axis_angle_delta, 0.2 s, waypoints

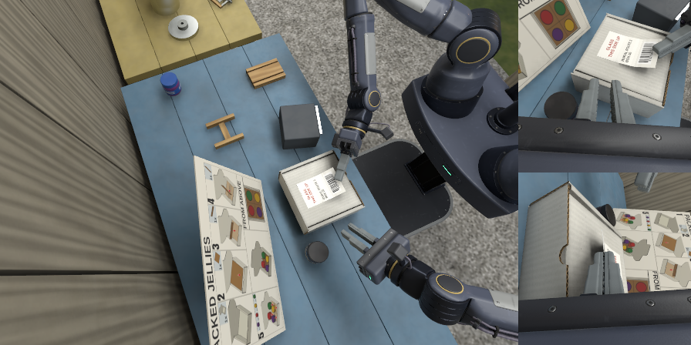R 492 -40 103, 65 70 -30, 42 -1 91, 0. L 555 105 155, 25 -78 -58, -95 -30 0, 14. Base. Camera 786 106 861, -12 -31 -94, -92 40 -1

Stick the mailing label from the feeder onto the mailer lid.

right position: 0.0 0.0 -0.1; rotation: -0.14 0.99 0.02 0.1; gripper: 1.4
left position: 0.4 -3.5 -1.0; rotation: 0.72 -0.70 -0.01 0.1; gripper: 4.0
base: 0.0 0.0 0.0
